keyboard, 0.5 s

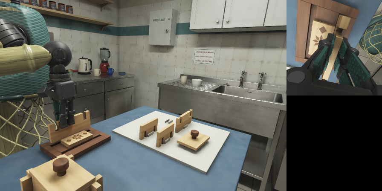R -268 253 562, 3 100 3, -82 1 57, 11. Base. Camera 349, 1 25 97, 100 -4 0

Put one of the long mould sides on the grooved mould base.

> d1 f13 x11
